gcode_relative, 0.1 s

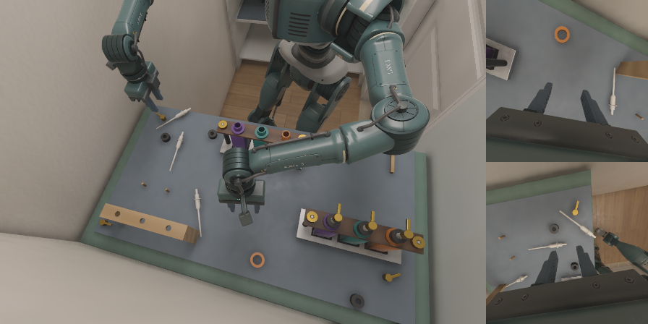R 559 -120 180, 0 0 -100, -78 -63 0, 36. L 558 317 131, 14 14 -98, 71 -70 0, 56. Base. Camera 608 463 783, -19 -36 -91, -77 64 -9

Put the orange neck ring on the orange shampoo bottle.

T2 G91 G1 X11.4 Y23.3 Z-7.3 A0.8 B-0.4 C1.4 S55.7
